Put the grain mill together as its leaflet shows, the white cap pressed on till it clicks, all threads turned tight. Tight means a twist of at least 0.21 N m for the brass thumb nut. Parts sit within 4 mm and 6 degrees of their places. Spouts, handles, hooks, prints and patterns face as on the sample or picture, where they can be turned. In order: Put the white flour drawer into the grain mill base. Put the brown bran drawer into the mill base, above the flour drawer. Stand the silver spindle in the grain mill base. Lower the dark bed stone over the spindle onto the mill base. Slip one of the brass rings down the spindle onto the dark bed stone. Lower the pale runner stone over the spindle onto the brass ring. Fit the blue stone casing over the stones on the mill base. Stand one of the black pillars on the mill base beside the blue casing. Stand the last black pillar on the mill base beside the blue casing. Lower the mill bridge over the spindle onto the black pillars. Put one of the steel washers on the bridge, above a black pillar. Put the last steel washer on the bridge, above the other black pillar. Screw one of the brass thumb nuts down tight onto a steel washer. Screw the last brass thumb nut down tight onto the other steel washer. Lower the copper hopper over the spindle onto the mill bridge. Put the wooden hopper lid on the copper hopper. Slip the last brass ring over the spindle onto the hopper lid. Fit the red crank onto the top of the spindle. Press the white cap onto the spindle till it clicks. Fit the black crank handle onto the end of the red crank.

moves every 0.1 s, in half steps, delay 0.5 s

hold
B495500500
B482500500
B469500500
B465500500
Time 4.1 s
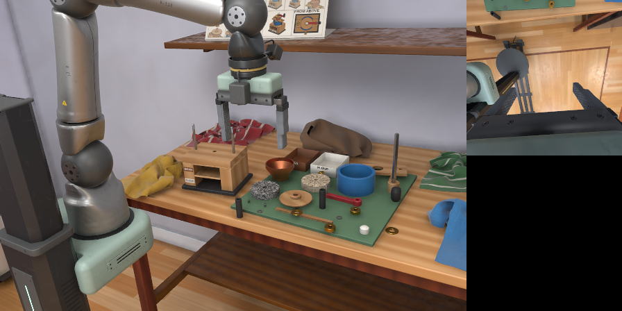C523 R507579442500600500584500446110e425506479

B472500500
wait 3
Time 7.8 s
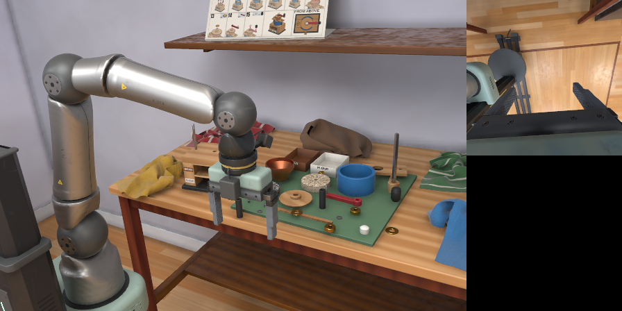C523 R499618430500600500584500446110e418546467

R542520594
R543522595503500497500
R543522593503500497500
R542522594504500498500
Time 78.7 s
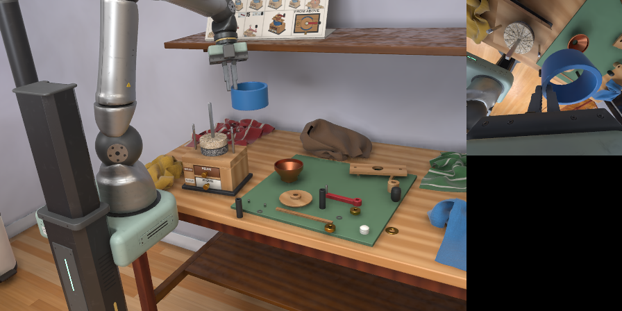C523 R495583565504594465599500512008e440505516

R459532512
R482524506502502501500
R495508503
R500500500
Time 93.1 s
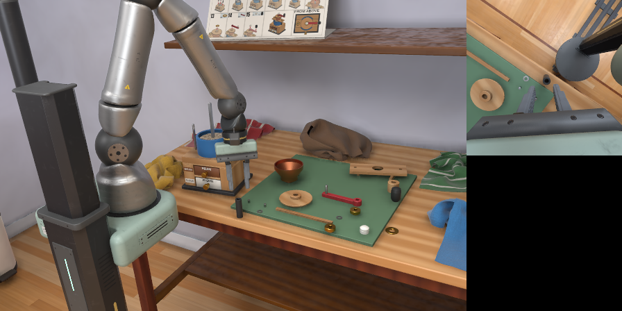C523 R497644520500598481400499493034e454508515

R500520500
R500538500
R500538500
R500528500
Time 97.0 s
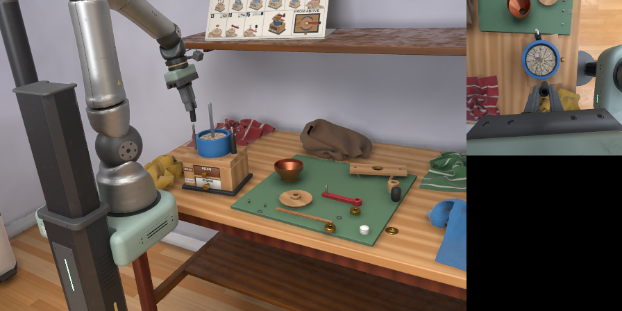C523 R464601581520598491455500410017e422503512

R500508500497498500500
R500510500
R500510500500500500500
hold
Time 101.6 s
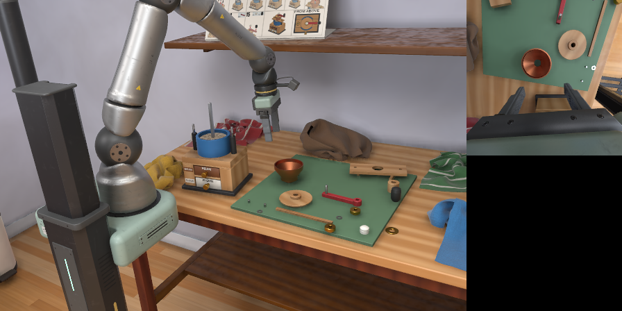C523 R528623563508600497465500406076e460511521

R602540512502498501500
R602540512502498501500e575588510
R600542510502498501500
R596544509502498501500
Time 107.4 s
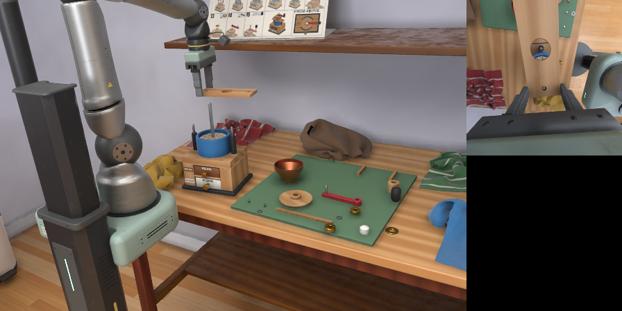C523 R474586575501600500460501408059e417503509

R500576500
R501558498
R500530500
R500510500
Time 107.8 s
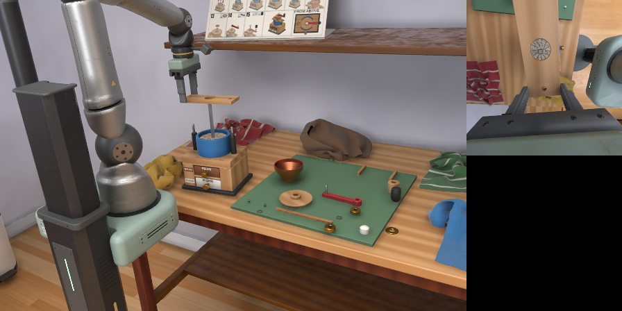C523 R463596582501600499458500409059e417503510

hold
hold
hold
R500502500
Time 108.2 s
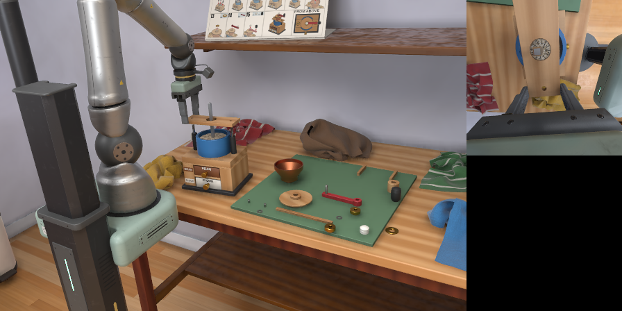C523 R462611582500600500457500410059e426503515

R502506501
R500510500
R500512500
R500512500
R500510500
R500510500
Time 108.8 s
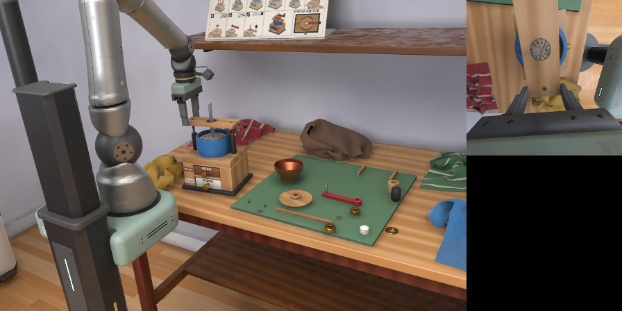C523 R462612582501600500457500410059e427503515

R500510500
R500510500
R500510500
R500512500
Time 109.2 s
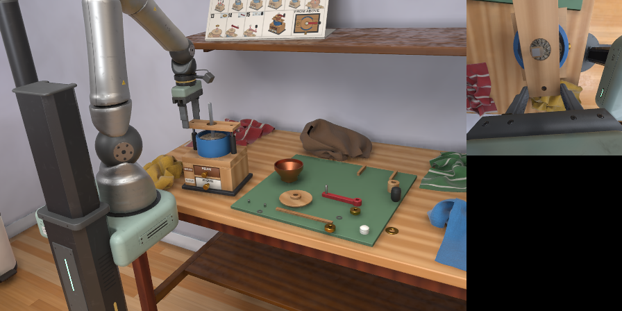C523 R462614582500600500457500410059e429504516

R500512500
R500510500
R500510500
R500508500
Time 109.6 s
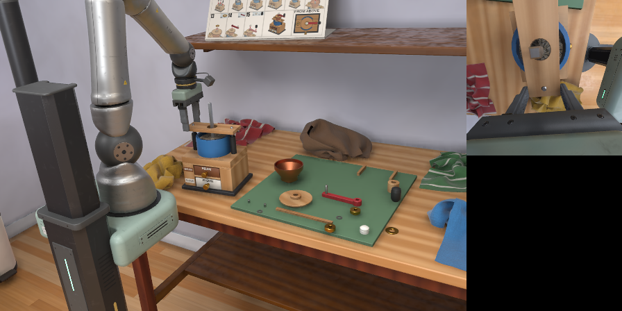C523 R462616582501600500457500410059e430504517

hold
hold
R500500500500500500510
R500500500500500500507
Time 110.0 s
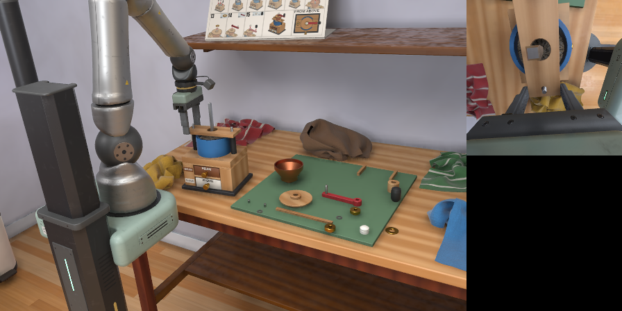C523 R462619582501600500457500410059e432504518

hold
hold
hold
hold
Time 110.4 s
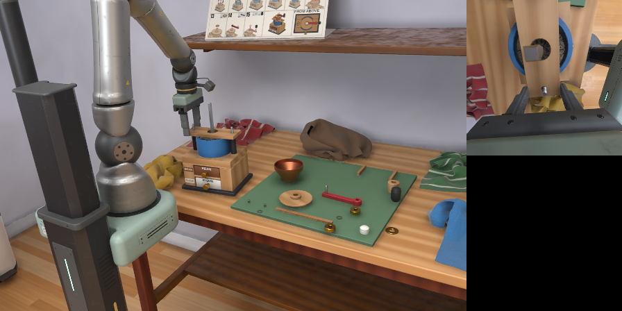C523 R462620582501600500457500410059e433504518

R512478492500496500500
R528458482500494500500
R552454468500494500500
R575460456500494500500
R586468449500494500500
R586478444500492500466
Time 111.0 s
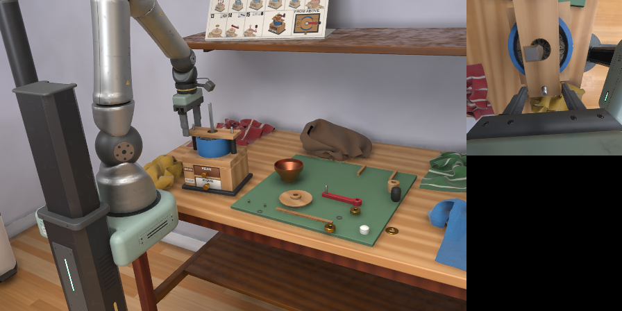C523 R462620582501600500457500410066e433504518

R584492439500490500500
R582506435498490499500
R580522434498490499500
R578532434500490500500
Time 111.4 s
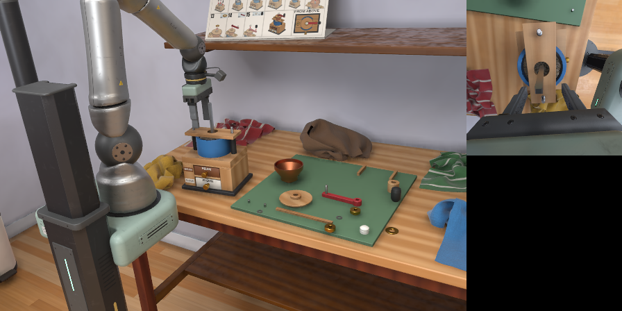C523 R473611576501600500462500408066e428503514

R575538435500490500500
R575542437498492499500
R572546441498494499500
R572548441498492499500e571518486
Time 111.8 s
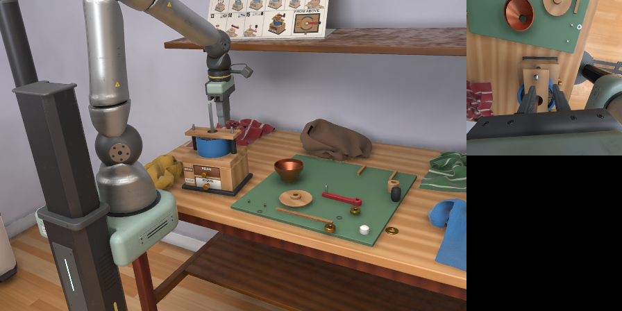C523 R492609562500600500468500405032e431504513

R572548441501492498500
R575546440501492498500
R571548442498492499500
R571548442498492499500
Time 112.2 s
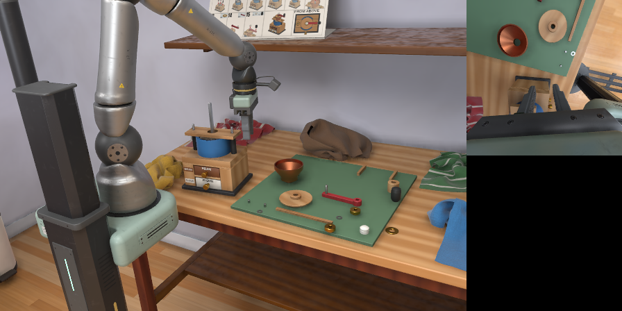C523 R508617548500600500475500403032e443505513

R572548441500492500500
R572548441500492500500
R571548442501492498500
R572548441500494497500
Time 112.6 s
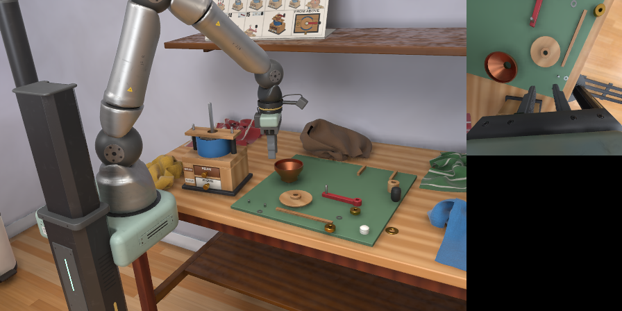C523 R525627535500600501481501402032e460510510

R572548441498494499500e562552466
R570548444500494500500
R561544452500492500500
R545536464498492499500
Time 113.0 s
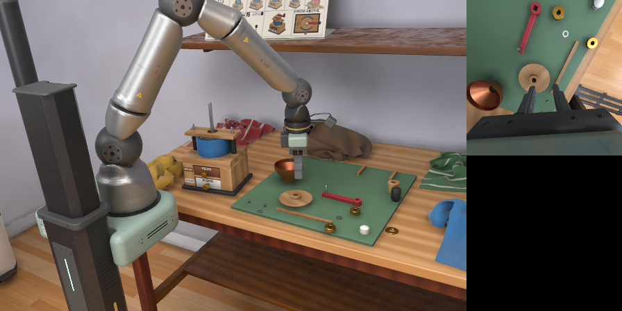C523 R540638521500600500487500401032e476518505

R522520482500494497500
hold
R500498500500500500500
hold
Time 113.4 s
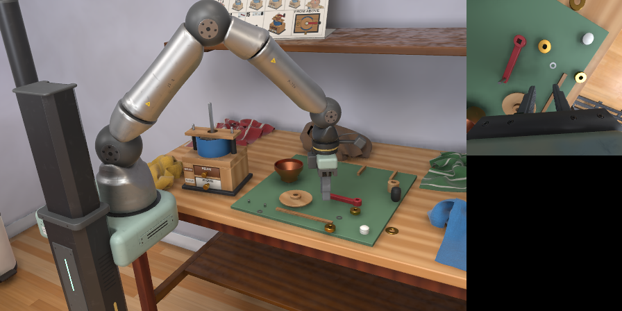C523 R556649508500600500492500400032e489530498

hold
R499520502
R500538500
R500538500
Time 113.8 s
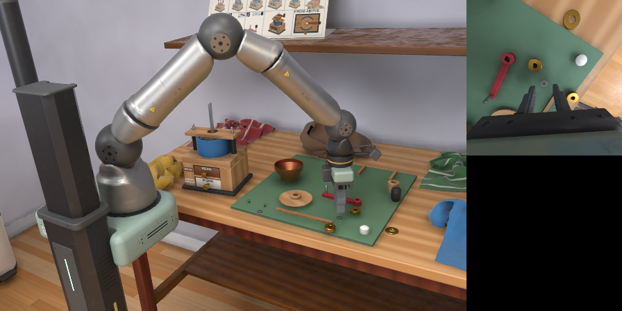C523 R562654503501600500497500400032e494535495

R500528500
R500516500
hold
hold
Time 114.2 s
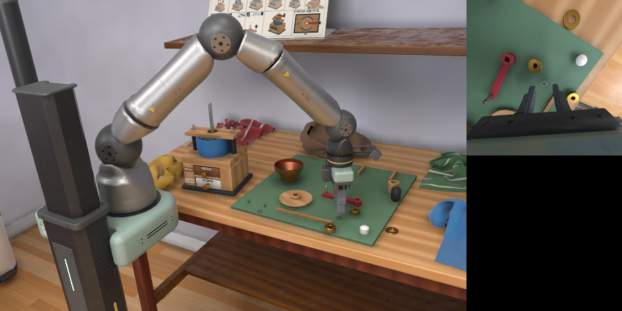C523 R562655503500600500496500400032e495536495

R500504500500500500479
hold
hold
hold
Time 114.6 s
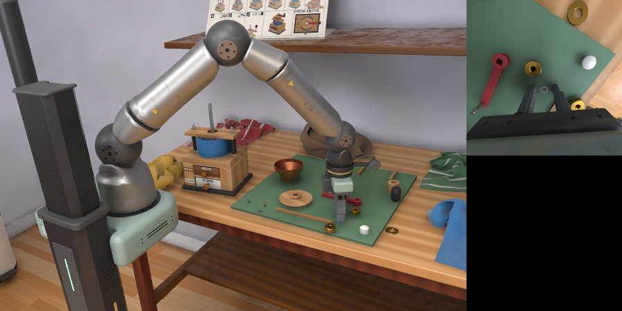C523 R562661503500600500496500400032e498539495

R500504500500500500496
hold
hold
R500492500
R500478500
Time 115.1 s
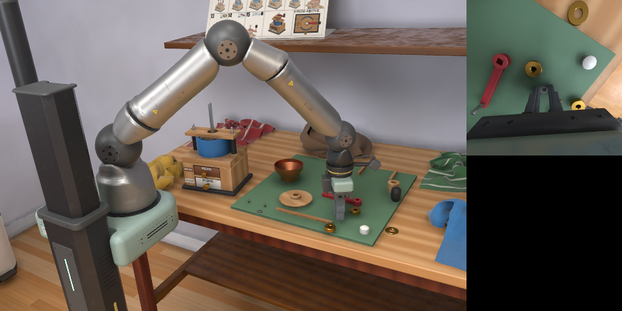C523 R562661503500600500496500400015e498539496

R493464505500498500500
R483458514500494500500
R464448535500492500500
R447438552500494500500
R436436559500496500500
R433436562502496501500
R433438562502494501500e435450519
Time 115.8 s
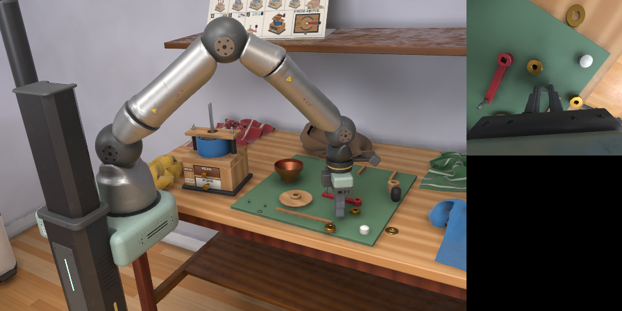C523 R562657504500600500497500400015e496537496

R433438562499492502500e433454518
R432438560499494502500
R433438562502494501500
R433440562502494501500
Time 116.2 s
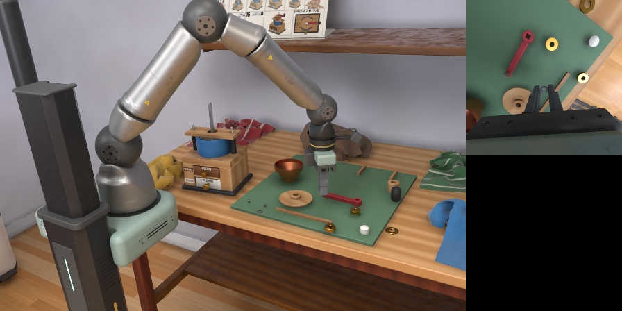C523 R551644514501600500502500400015e485525501

R433442562500494500500
R431444565500494500500
R430450566502494501500
R427458569500492503500
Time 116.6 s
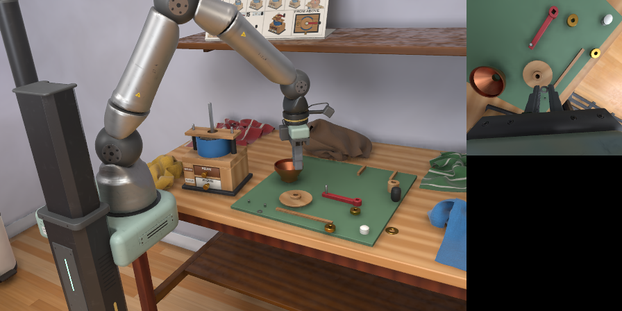C523 R536630528501600500506500400015e469515506

R424466570499492502500
R423476571500492500500
R423490571502494501500
R436506561502494501500
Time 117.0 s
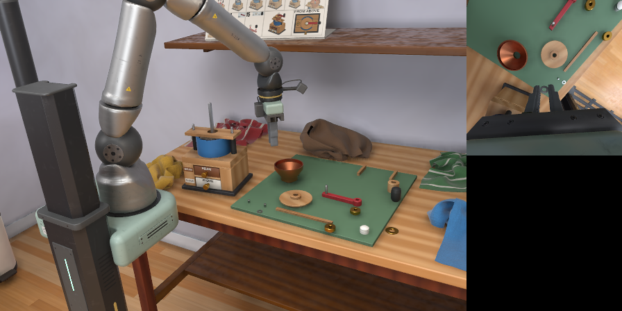C523 R522617542501600500511500401015e453508510

R453516544500494500500
R475512524
R492506506
hold
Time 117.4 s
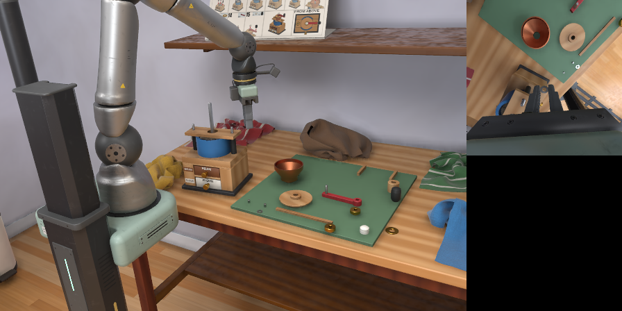C523 R505610557501600500517500401015e440505513

hold
hold
hold
hold
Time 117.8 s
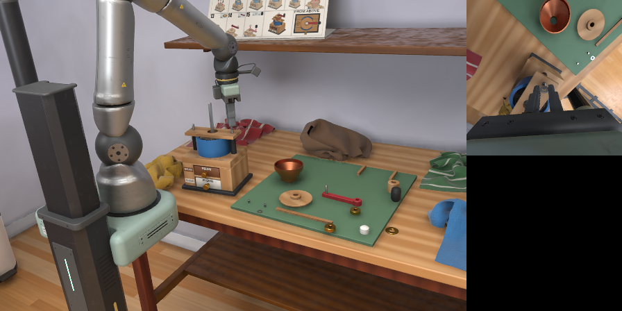C523 R494611567501600500520500402015e438504515

R501500498
hold
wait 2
R500502500500498500500
R500504500
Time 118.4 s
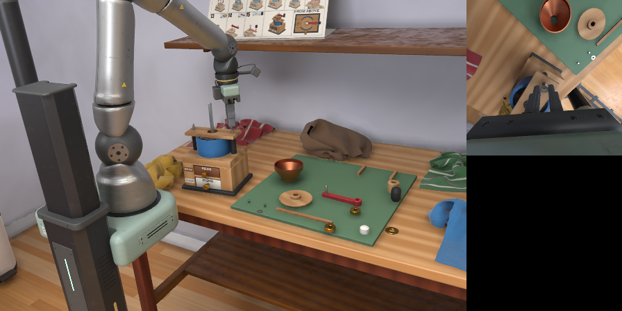C523 R494612567501600500520500402015e438504515

R500508500
R500510500
R500510500
R499510502
R499512502
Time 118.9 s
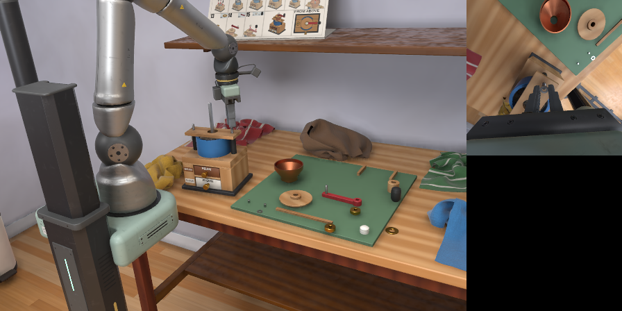C523 R494612567501600500521500402015e438504515

R500512500
R500510500
R500510500
R500512500
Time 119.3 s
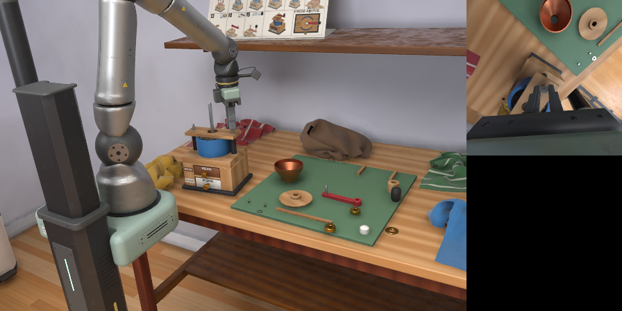C523 R494614567501600500521500402015e439505515

hold
R500502500
hold
hold
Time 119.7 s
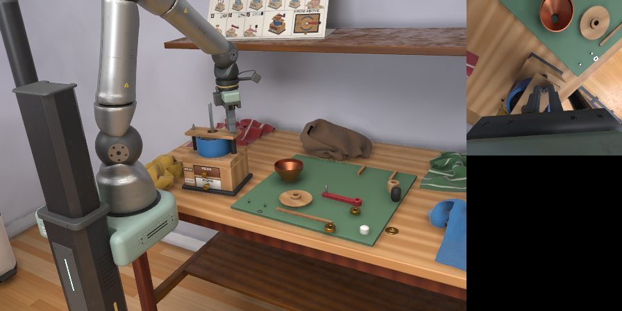C523 R494617567501600500521500402015e441505516

R500500500499500502510
R500500500499500502507
hold
hold
hold
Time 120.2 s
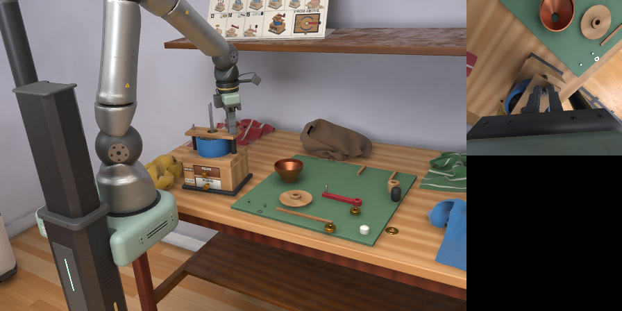C523 R494618567501600500521500402015e442505516

hold
R500470500
R502444494
R511446465
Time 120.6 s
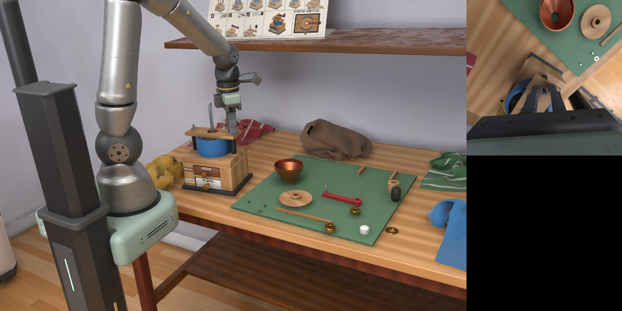C523 R494618567500600500521500402022e443505516

R522470435
R527508421
R527542421500498500510
R527562426
R523570431
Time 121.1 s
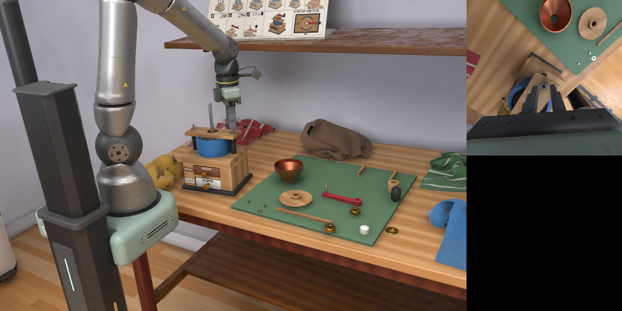C523 R494612567500600500521500402022e438504515

R521574437
R520576438e561512486
R520578438
R521578440
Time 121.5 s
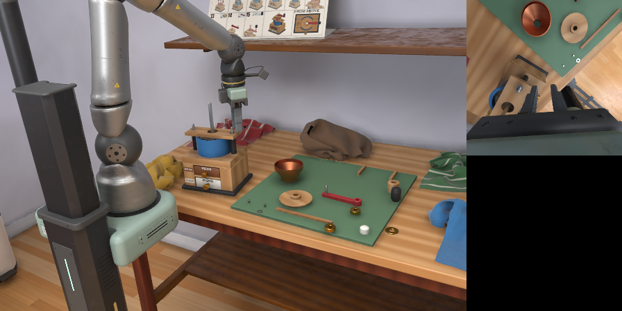C523 R500612551500600500522500402032e435504512

R520580441
R517578444
R514568455
R511554471
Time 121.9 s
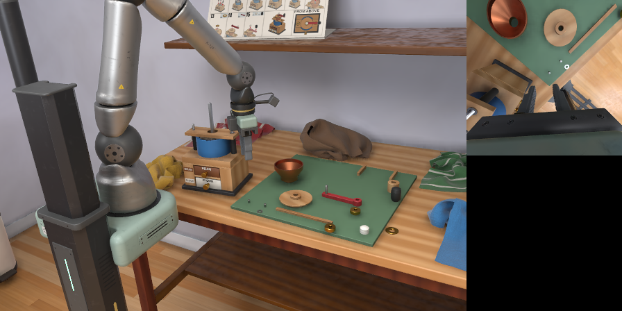C523 R504629537500600500522500402032e446506510

R504530485
R501510496
hold
hold
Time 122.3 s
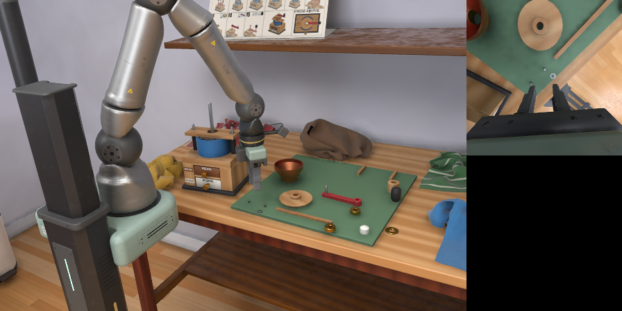C523 R508646523500600500522500402032e463511507

R501518498501498498500
R501536498
R502538501
R500528503
